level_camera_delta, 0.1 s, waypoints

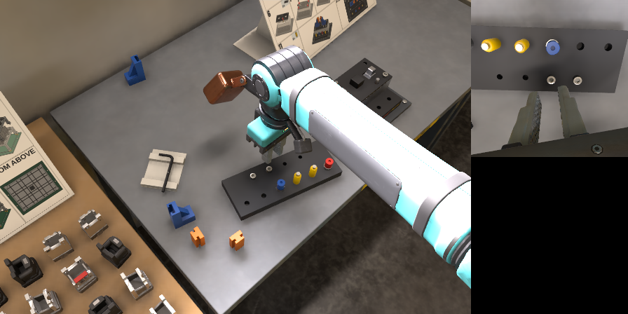R 79 734 484, 0 100 0, -75 0 -66, 22. Camera 823, 0 84 54, 100 0 0

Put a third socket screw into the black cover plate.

R498512498500498501500
